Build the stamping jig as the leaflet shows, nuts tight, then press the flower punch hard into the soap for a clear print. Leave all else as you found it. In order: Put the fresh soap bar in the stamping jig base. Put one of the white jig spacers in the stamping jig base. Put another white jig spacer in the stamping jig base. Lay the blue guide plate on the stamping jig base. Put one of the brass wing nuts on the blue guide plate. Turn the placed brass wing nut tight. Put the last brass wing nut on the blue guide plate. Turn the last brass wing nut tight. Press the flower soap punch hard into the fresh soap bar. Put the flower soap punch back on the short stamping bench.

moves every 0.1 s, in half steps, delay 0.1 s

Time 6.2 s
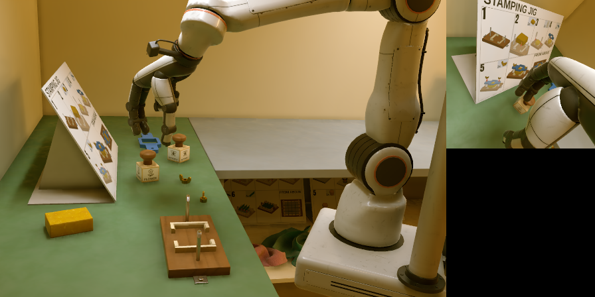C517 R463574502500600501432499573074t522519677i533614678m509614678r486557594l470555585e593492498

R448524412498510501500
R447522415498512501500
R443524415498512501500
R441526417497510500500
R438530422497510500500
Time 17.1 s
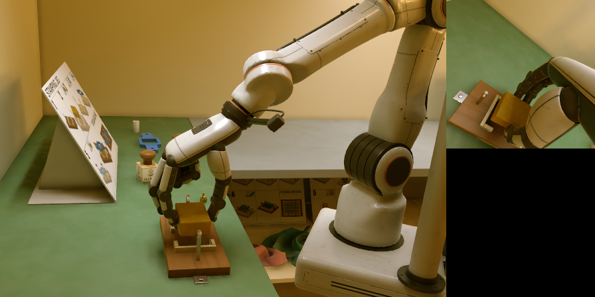C517 R491597453500600500402500479052t522528677i534601678m509602678r486561579l469560572e609494506

R501508502
R502508503
R502510503500502500500
R502510503
R502510503498502501500
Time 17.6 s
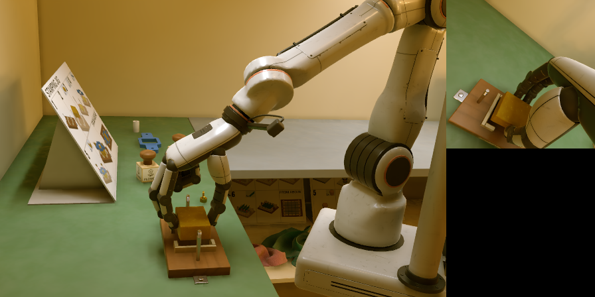C517 R491600453500600499402500481052t522528677i534601678m509602678r486561579l469560572e608494506

R502508503
R501508502
R501510502
R501510502
R501510502
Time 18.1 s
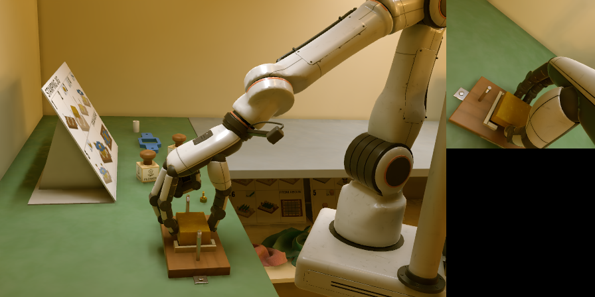C517 R491603453499600498402499482052t522528677i534601678m509602678r486561579l469560572e607494505

R501508502
R501504502
R501500502
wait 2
R501502502t501514498i499492499m500494499
Rt500501500i500499500m500499500
Rt500499500i500501500m500501500
Rt500499500i500502500m500502500
Rt500499500i500502500m500502500
